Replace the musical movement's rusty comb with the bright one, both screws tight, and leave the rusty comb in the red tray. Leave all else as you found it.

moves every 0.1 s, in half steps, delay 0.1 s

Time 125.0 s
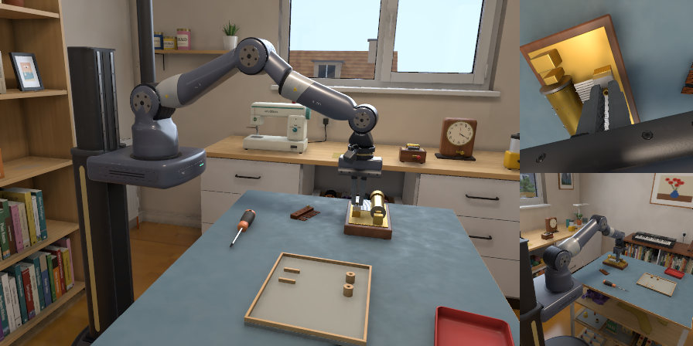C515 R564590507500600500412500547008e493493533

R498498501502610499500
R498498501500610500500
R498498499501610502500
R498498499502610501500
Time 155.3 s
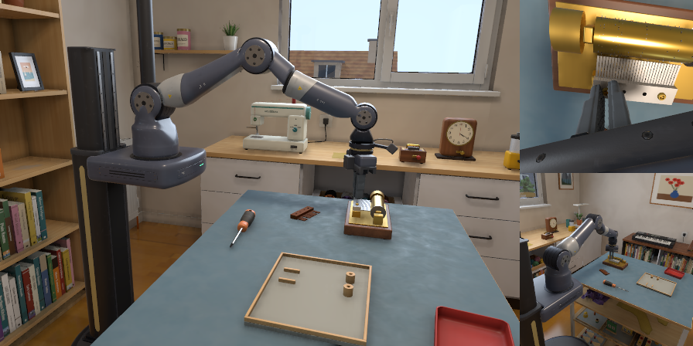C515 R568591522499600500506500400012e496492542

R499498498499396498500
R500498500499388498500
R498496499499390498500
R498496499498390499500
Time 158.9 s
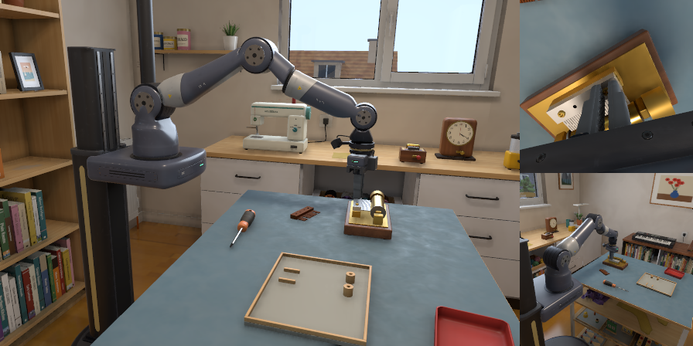C515 R568591522500600500564500577008e496492542

R498498501502612499500
R498498501502610499500
R498498499502610499500
R498498499502610499500
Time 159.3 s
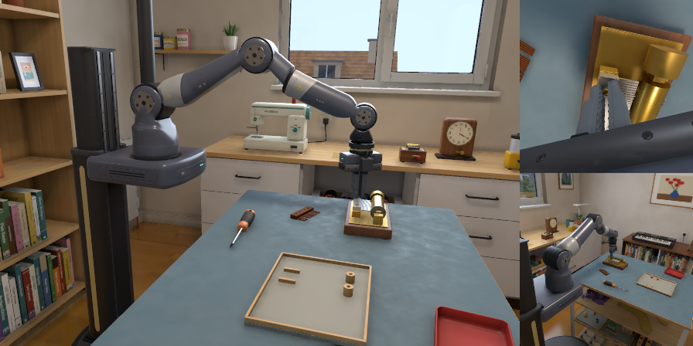C515 R568591522500600500600500503008e496492542

R498498499502610499500
R498498501502610499500
R498498501502612499500
R498498501501608502500
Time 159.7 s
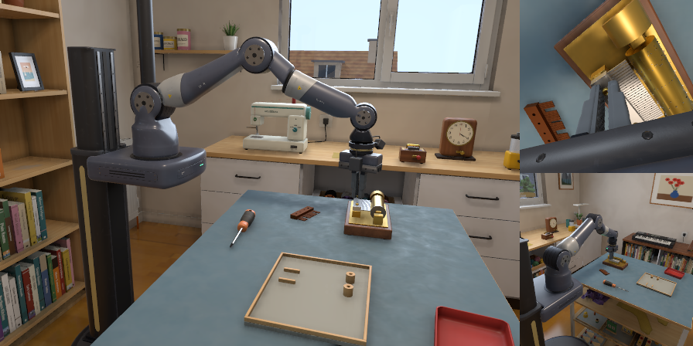C515 R568591522500600500569500428008e496492542

R498498499501610502500
R498498499502602499500
R498498499502564499500
R498498499500522500500
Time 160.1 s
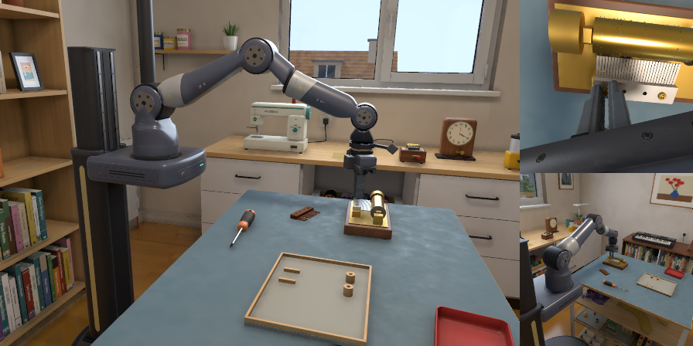C515 R568591522500600500500500400008e496492542

hold
hold
hold
hold
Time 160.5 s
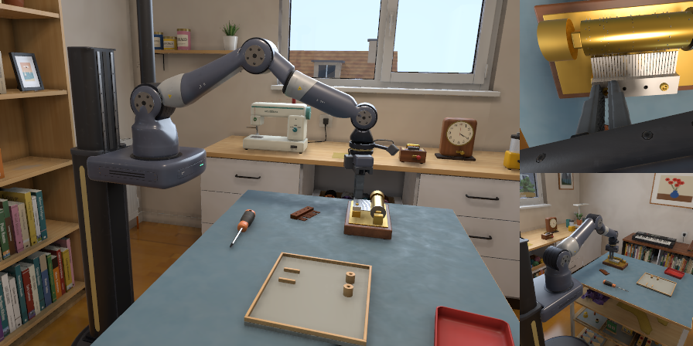C515 R568591522500600500496500400008e496492542

R498496499
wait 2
R498496499500454500510
R498496499499408498506
R498498499499390498500
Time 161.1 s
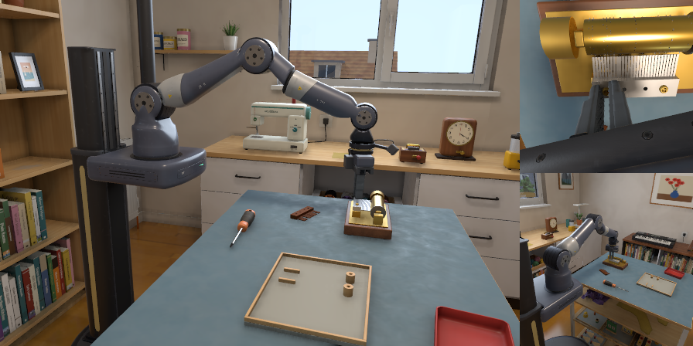C515 R568590522500600500520500402017e495492541

R498498501498390501500
R498498501498392501500
R498498501500390500500
R498498499500390500500
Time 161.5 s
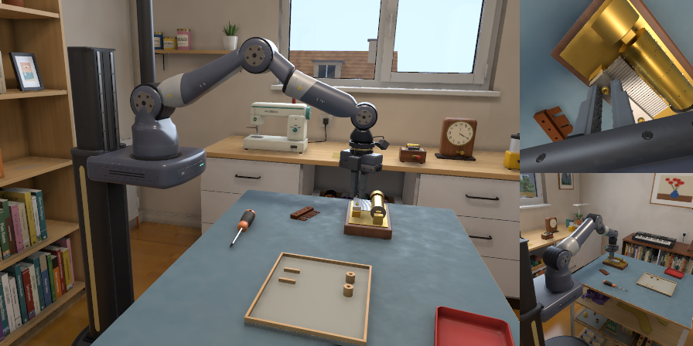C515 R568590522500600500586500449014e496492541

R498498501499390498500
R498498501499390498500
R498498501500390500500
R498498499498390501500
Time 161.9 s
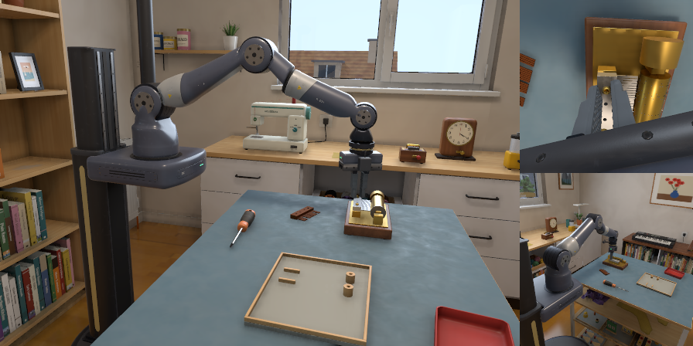C515 R568590522500600500596500529014e496492541

R498498499499390498500
R498498501500390500500
R498498501498390501500
R498498501498388499500
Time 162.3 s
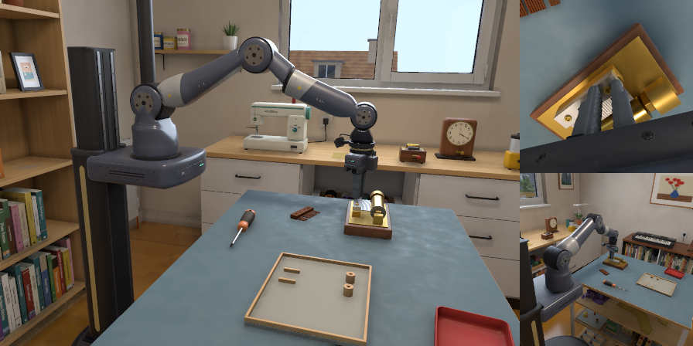C515 R568590522500600500543500590014e496492541

R496498499499388498500
R498498499500390500500
R498498501500390500500
R498498501498390501500
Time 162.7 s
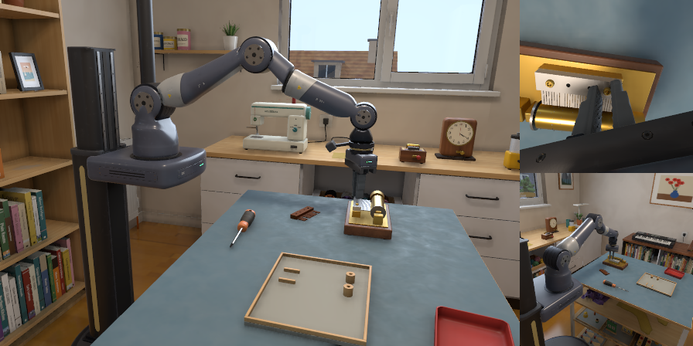C515 R568590522500600500461500592014e496492541

R498498501498390499500
R498498501499390498500
R498498499500390500500
R498500499498390501500
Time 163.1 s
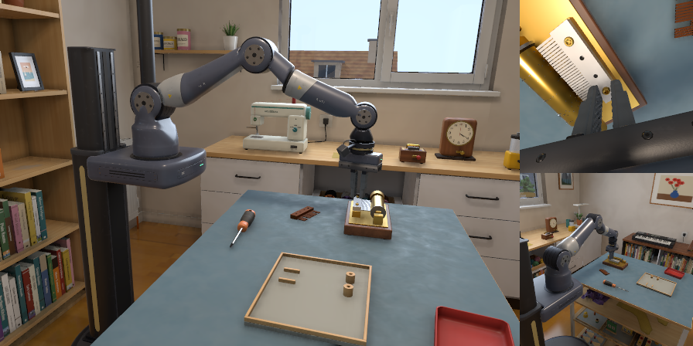C515 R568590522500600500406500533014e496492541

R498500501498390501500
R498500501499390498500
R498500499499406498486
R498498499500482500500
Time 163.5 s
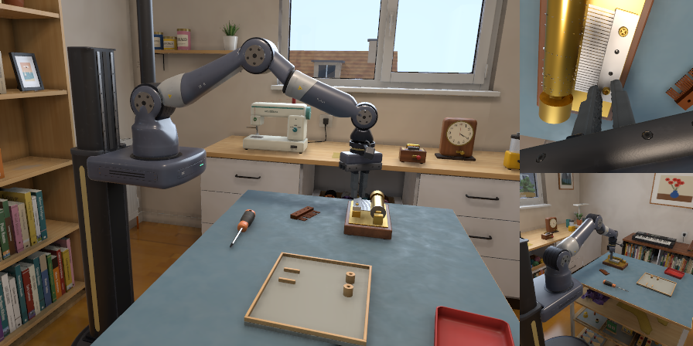C515 R568590522500600500411500454014e496492542

R498498501500564500500
R496498499502604499500
R498498499502610499500
R498498499502612501500
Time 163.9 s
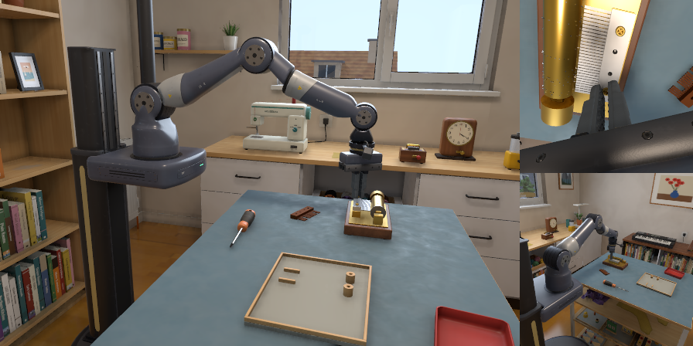C515 R568590522500600500400500497008e496492541

R498498499501612502500
R498498499501610502500
R498498499500610500500
R498498499500610500500
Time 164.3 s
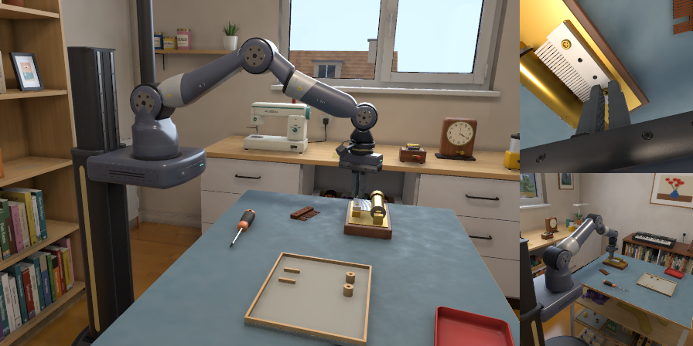C515 R568590522500600500431500572008e496492541

R498498499502610499500
R498498499502610499500
R498498499500610500500
R498498499501612502500
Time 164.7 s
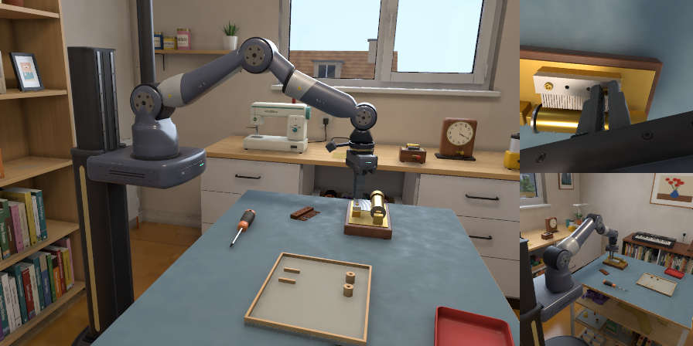C515 R568590522500600500507500600008e496492542

R498498499502610499500
R498498499502610499500
R498498499500610500500
R498498499500610500500
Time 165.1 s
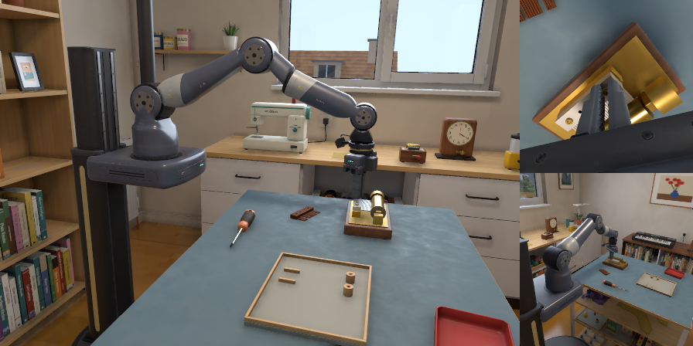C515 R568591522500600500579500561008e496492542

R498498499500610500500
R498498499502612499500
R498498499502612499500
R497498497502610501500
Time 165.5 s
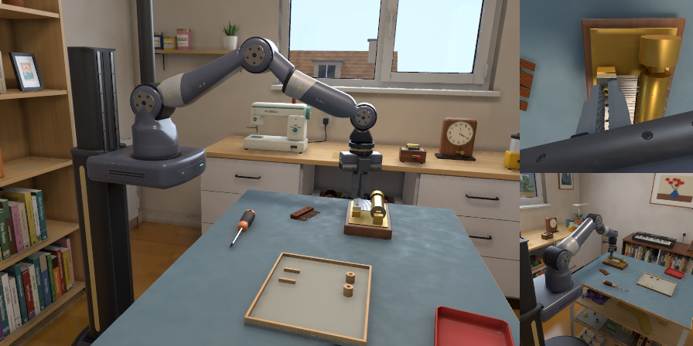C515 R568591522501600500598499482008e495492542

R497498497501608502500
R497498497500610500500
R498498499500610500500
R498498499500610500500
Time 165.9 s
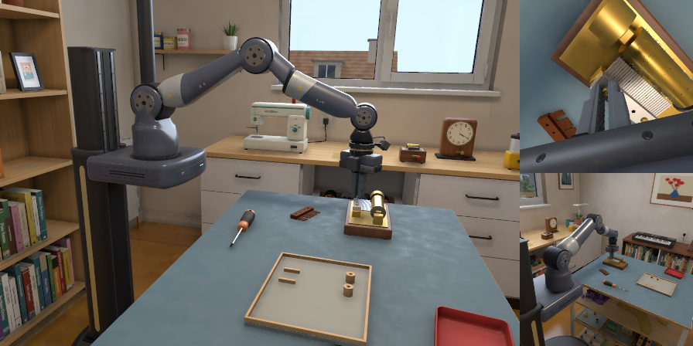C515 R568591522500600500553500415008e496492542

R498498499501596502510
R498498499500518500506
R498498499500434500500
R496496499500396500500
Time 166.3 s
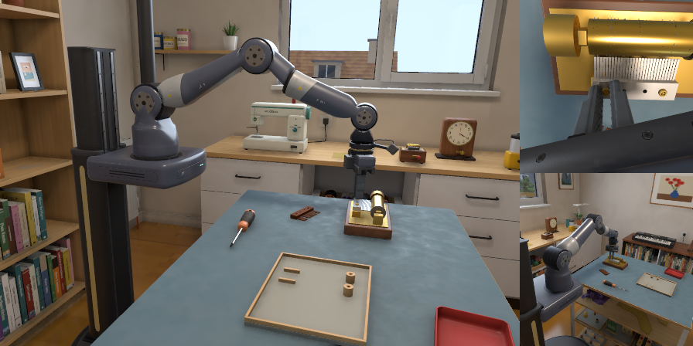C515 R568591522500600500520500402014e496492541

R498498501499390498500
R498498501499390498500
R498496501498390501500
R498496501498388501500
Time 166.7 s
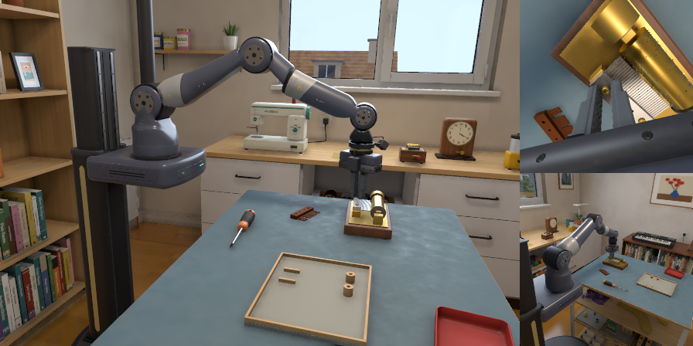C515 R568590522500600500586500448014e495492541

R498498501499388498500
R498500499499390498500
R498498499500390500500
R498498501500390500500
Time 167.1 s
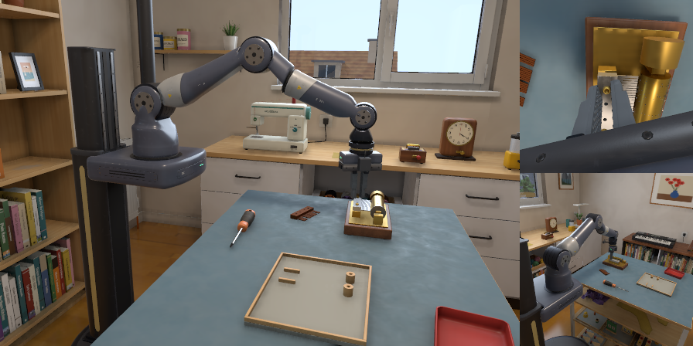C515 R568590522500600500596500530014e495492541

R498498501500390500500
R498498499498390499500
R498498499498390499500
R498498501500390500500
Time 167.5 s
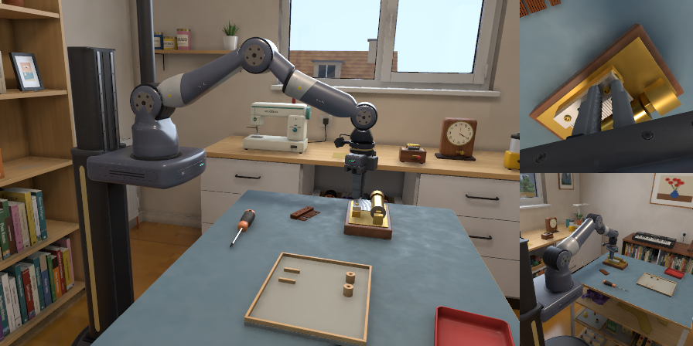C515 R568590522500600500542500591014e495492541

R498498501500390500500
R498498501498390499500
R498498501498392499500
R498498501500390500500
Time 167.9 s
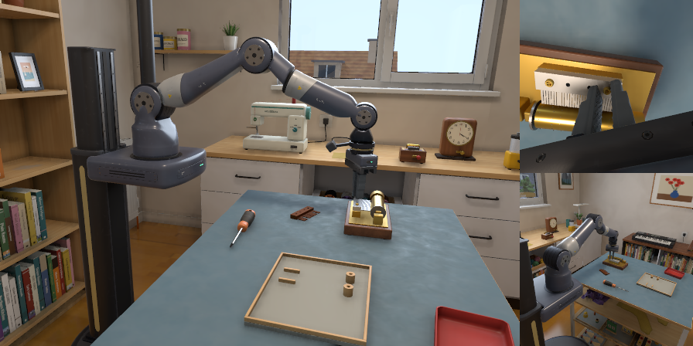C515 R568590522500600500461500592014e495492542

R498498499500390500500
R498498499500390500500
R498498499498390499500
R498500499498388499500
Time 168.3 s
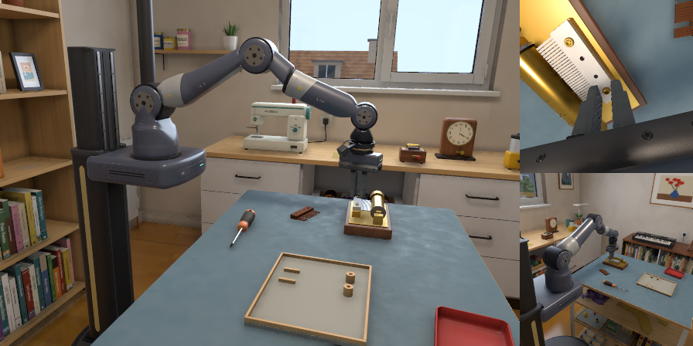C515 R568590522500600500406499533014e496492541

R498500501500390500500
R498500501500392500500
R498500501499398498500
R498498501499436498500
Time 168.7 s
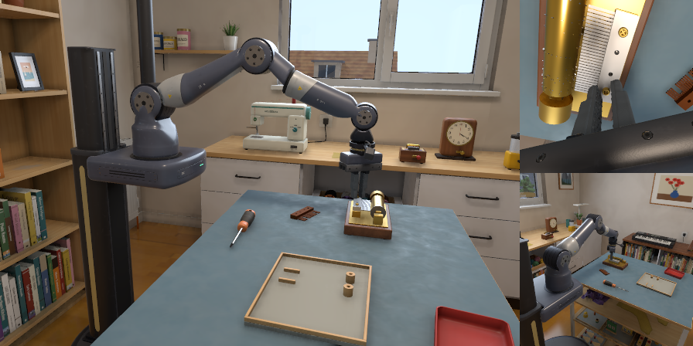C515 R568590522500600500412500453014e496492541

R498498499500476500500
hold
hold
R498498501500548500486
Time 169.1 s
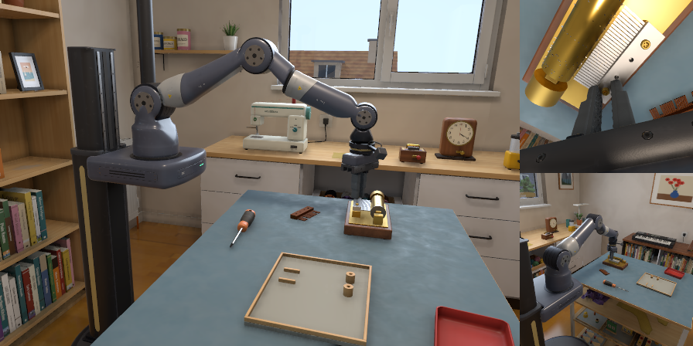C515 R568590522500600500422500437014e496492541

R498498501500594500500
R498498501500610500500
R498498499500610500500
R498498499502610499500
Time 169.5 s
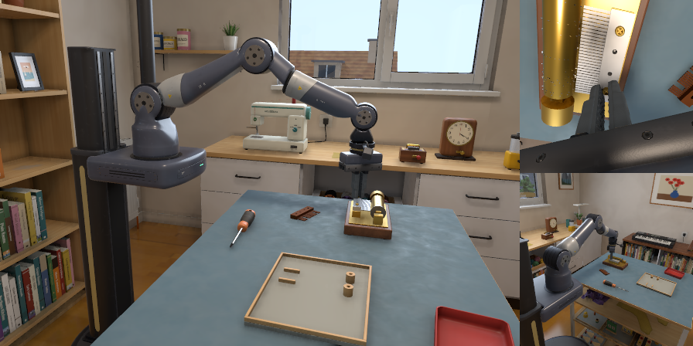C515 R568590522500600500400500498008e496492542

R498498499502610499500
R498498499502610501500
R498498499501610502500
R498498499501610502500
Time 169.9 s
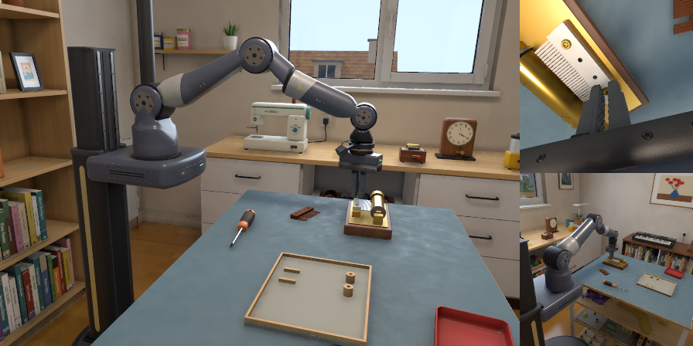C515 R568590522500600500431500572008e496492541

R498498499500612500500
R498498499500610500500
R498498499502610499500
R498498499502610499500
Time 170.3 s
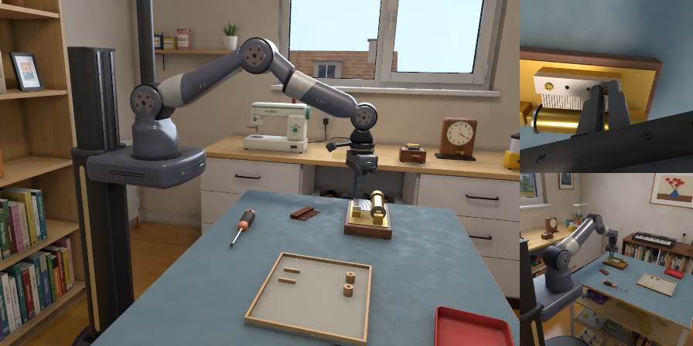C515 R568590522500600500507500600008e496492541

R498498499500610500500
R498498499500610500500
R498498499502610499500
R498498499502610499500
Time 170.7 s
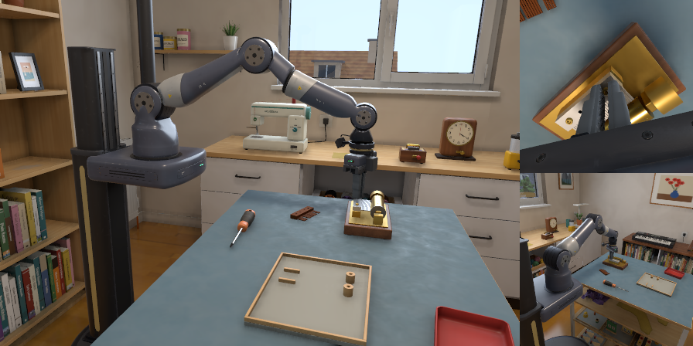C515 R568591522500600500579500561008e496492541

R498498499500610500500
R498498499501610502500
R498498499502610501500
R497498497500610500500
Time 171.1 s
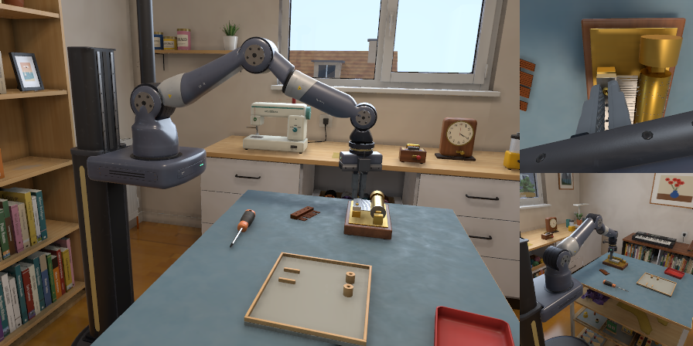C515 R568591522500600500598500482008e496492541

R497498497500610500500
R498498499500608500500
R498498499500610500500
R498498499500610500500
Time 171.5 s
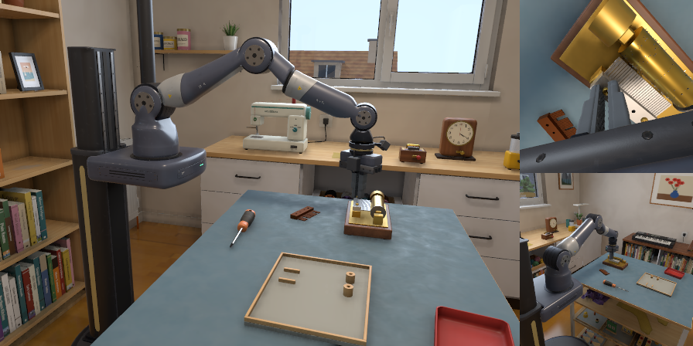C515 R568591522500600500554500416008e496492542

R498498499500596500510
R498498499500518500506
R498498499500436500500
R498498501500398500500
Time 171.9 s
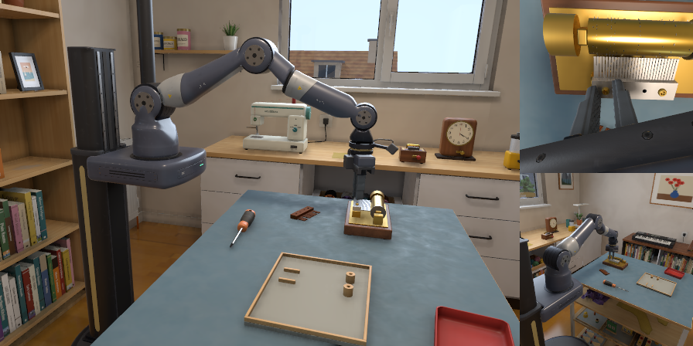C515 R568590522500600500520500402013e496492541

R498498501500390500500
R498498501499388498500
R498498501499390498500
R498496499500390500500
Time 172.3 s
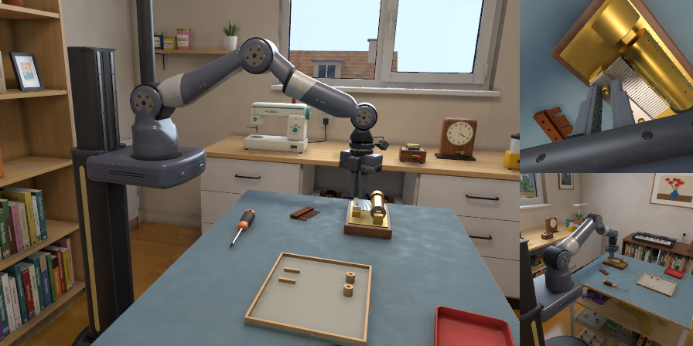C515 R568590522500600500586500449014e495492541

R498496499498388501500
R498498501498390499500
R498498501499390498500
R498498501500390500500
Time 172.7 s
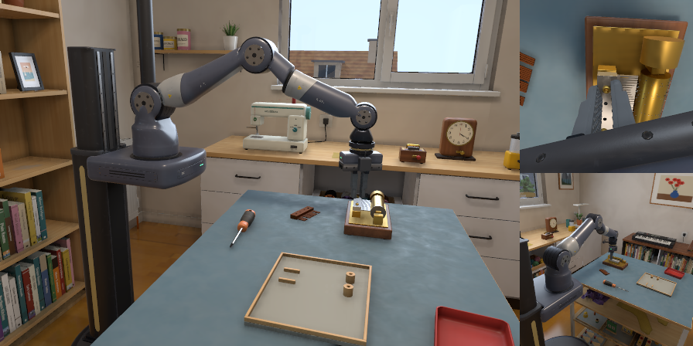C515 R568590522500600500596500529014e495492541

R498498499500390500500
R498500501500390500500
R498498499498390501500
R498498501498390499500
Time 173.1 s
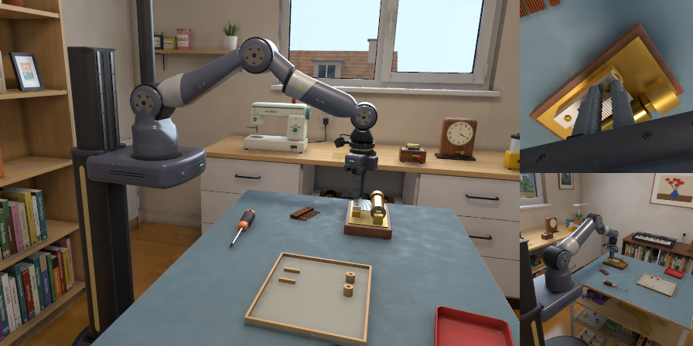C515 R568590522500600501543500590014e496492541

R498498501499390498500
R498498501500390500500
R498498499498390501500
R498500499498390499500
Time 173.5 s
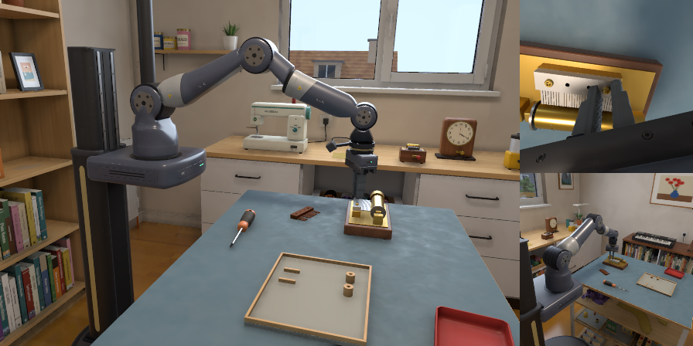C515 R568590522500600500462500592014e496492541

R498498501499388498500
R498498501500390500500
R498498499498390501500
R498500499498390501500
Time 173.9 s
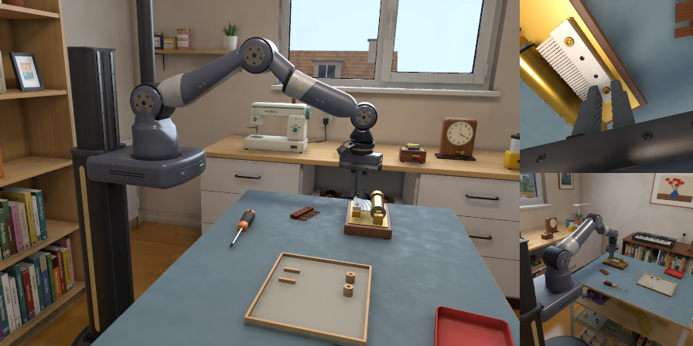C515 R568590522500600500406500533014e496492541

R498498501500390500500
R498500501500390500500
R498500499499404498486
R498500501499482498500
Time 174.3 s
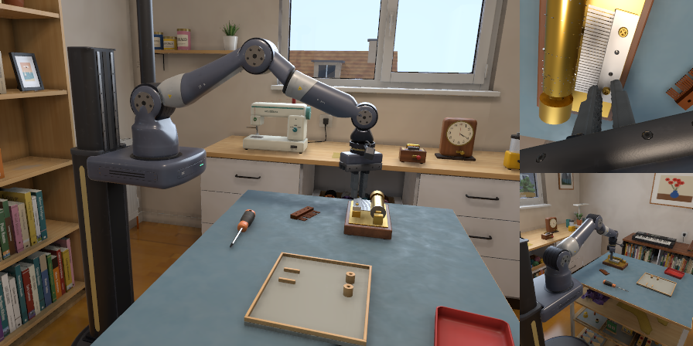C515 R568591522499600500411499454013e496492542

R496498499500564500500
R496498499502602501500
R496498499502612501500
R498498501500614500500
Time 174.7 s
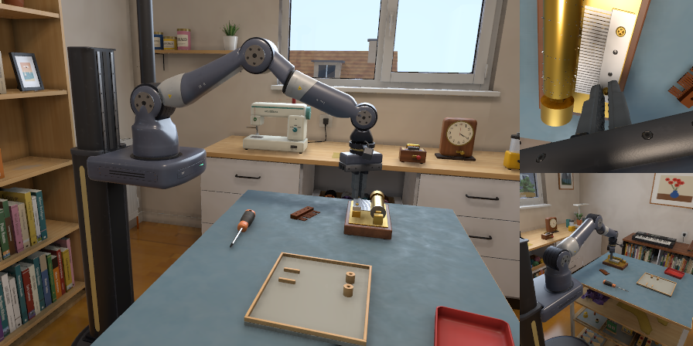C515 R568591522500600500400500497008e496492541

R498498501500610500500
R498498501502610499500
R498498501502610499500
R498498499502610501500
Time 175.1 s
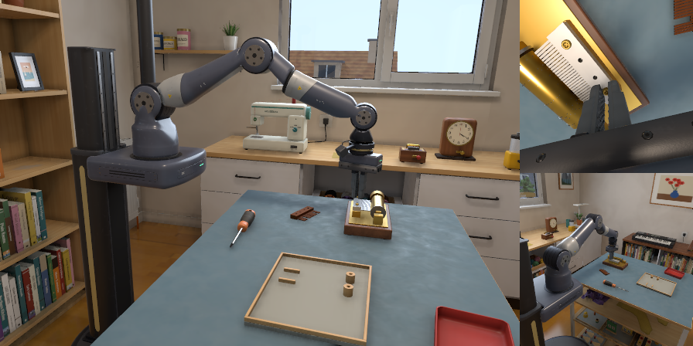C515 R568591522500600500431500573008e496492542

R498498499502610501500
R498498499500612500500
R498498499500610500500
R498498499502610499500
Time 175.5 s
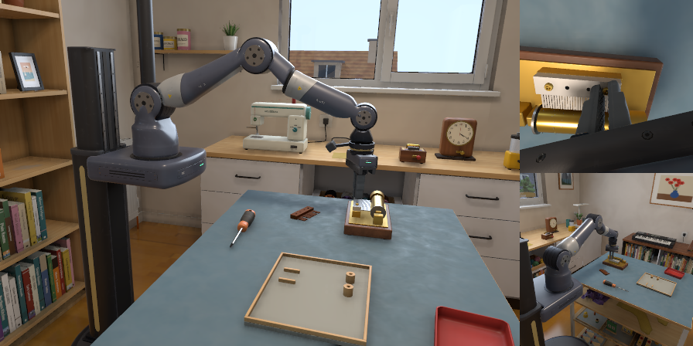C515 R568591522500600500508500600008e496492542

R498498499502610499500
R498498499502610499500
R498498499502610499500
R498498499502610499500
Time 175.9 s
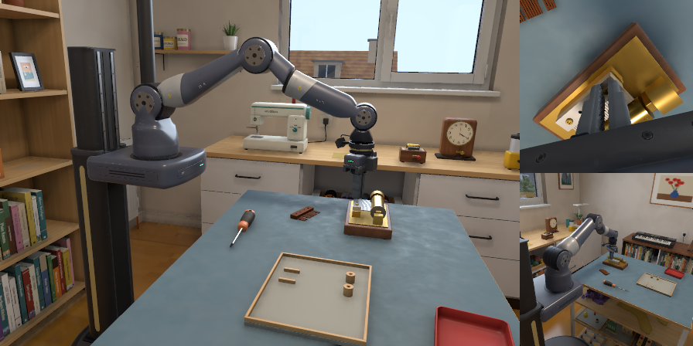C515 R568591522500600500579500561008e496492542

R498498499500610500500
R497498497502610499500
R497498497502610499500
R497498497500612500500
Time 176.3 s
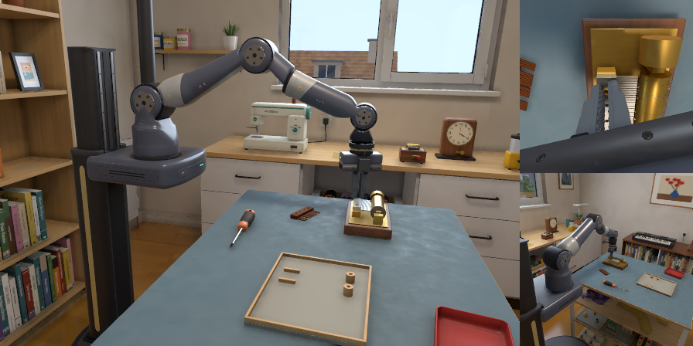C515 R568591522500600500598500483008e496492541

R497498497500610500500
R497498497500610500500
R497498497501610502500
R498498499501612502500
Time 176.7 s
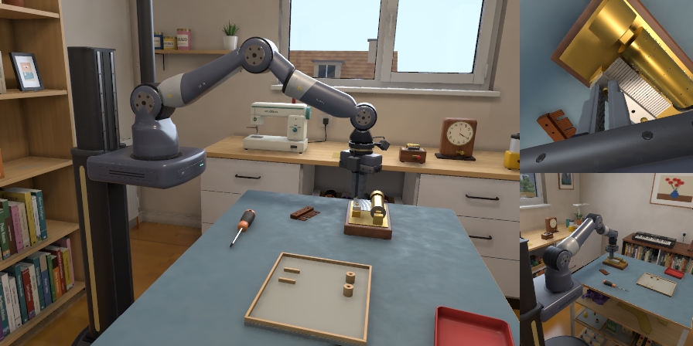C515 R568591522500600500553500415008e496492541

R498498499500604500500
R499498498499566498500
hold
hold
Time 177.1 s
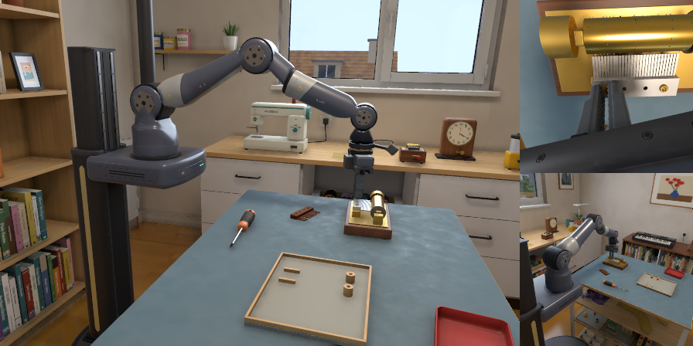C515 R568591522500600500496500400008e496492542

hold
R498498499500500500510
R498498499500500500508
hold
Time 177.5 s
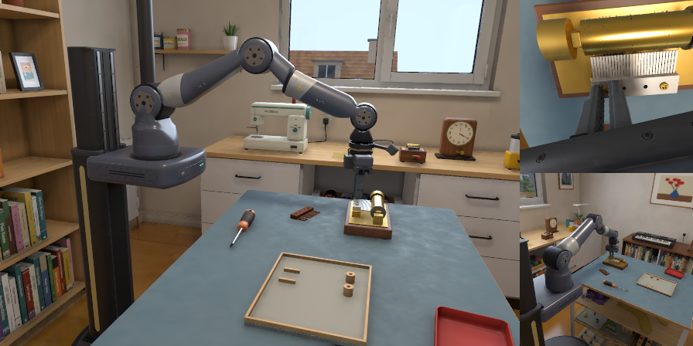C515 R568591522500600500495500400017e496492541

hold
R498490501500496500500
R494472500498492501500
R481464499494474502534
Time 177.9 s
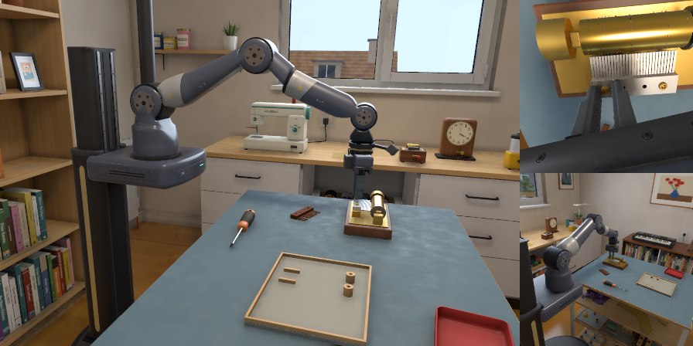C515 R568589522500600500497500400016e495490542

R464470497488444503500
R451482495483422507500
R444490492480410512500
R440498493480404518500
